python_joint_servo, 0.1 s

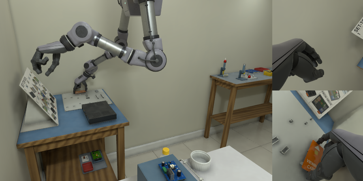R joints 2 18 56 44 -24 -52, 413 -434 16, 7 -20 -98, 95 32 0, 54, tips 15 2 124, 25 97 126, 5 44 68, -11 41 60, -27 37 56. L joints -15 10 132 0 -60 0, 437 314 372, 35 14 -93, -94 10 -33, 14, tips 15 -32 124, 22 -62 125, 5 -61 126, -11 -40 66, -27 -37 60. Torso joints 719. Base. Camera 188 1105 566, -14 -93 -34, -99 15 1
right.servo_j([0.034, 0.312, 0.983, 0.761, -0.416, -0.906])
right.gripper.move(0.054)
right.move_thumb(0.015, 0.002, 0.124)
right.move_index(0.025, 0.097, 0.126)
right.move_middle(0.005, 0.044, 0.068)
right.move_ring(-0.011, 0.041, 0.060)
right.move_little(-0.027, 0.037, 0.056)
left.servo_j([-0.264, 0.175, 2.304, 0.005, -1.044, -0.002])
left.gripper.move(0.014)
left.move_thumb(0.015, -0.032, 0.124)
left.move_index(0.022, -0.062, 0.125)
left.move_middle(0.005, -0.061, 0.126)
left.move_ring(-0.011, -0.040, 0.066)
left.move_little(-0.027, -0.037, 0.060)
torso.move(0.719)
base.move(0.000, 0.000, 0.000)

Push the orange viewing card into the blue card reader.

right.servo_j([0.030, 0.313, 0.993, 0.753, -0.420, -0.895])
right.gripper.move(0.039)
right.move_thumb(0.016, 0.010, 0.125)
right.move_index(0.025, 0.091, 0.127)
right.move_middle(0.005, 0.044, 0.067)
right.move_ring(-0.011, 0.041, 0.059)
right.move_little(-0.027, 0.037, 0.055)
left.move_thumb(0.015, -0.031, 0.124)
left.move_index(0.022, -0.061, 0.125)
left.move_ring(-0.012, -0.040, 0.066)
left.move_little(-0.027, -0.037, 0.059)
